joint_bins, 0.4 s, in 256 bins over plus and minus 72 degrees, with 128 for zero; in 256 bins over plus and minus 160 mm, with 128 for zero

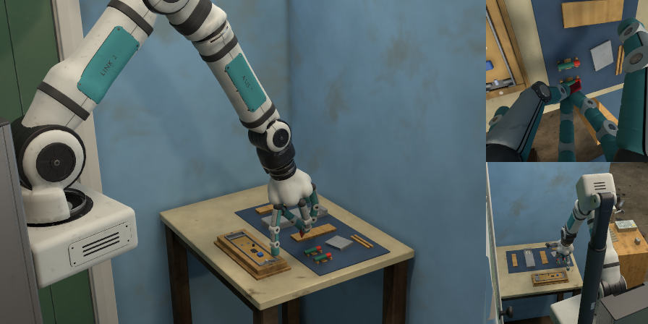R joints 9 38 113 -1 10 67, 619 -84 88, 33 -5 -94, 25 -96 14, 2, tips 0 -7 146, 90 -29 145, 6 8 147, -6 7 147, -89 -29 145. Torso joints 740. Camera -486 -1097 828, 63 69 -36, 72 -69 -4

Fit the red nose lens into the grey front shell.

126 130 129 129 150 165 0 128 128 128 127 128 128 127 128 128 128 128 128 128 128 128 128
